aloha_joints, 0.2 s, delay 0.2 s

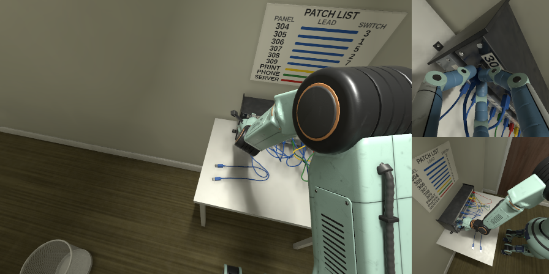R joints -20 35 112 38 -38 44, 618 147 175, 85 -6 -53, 16 -92 36, 9, tips 0 -15 147, 5 2 143, -14 10 147. Torso joints 266. Base. Camera 47 226 758, 61 13 -79, 21 -98 0
[-0.355, 0.618, 1.955, 0.655, -0.663, 0.772, 0.07, 0.000, -0.015, 0.147, 0.005, 0.002, 0.143, -0.014, 0.010, 0.147, 0.266, 0.000, 0.000, 0.000]

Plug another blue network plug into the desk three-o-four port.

[-0.367, 0.603, 2.014, 0.639, -0.701, 0.807, 0.17, 0.000, -0.021, 0.146, 0.015, 0.009, 0.146, -0.018, 0.011, 0.146, 0.266, 0.000, 0.000, 0.000]
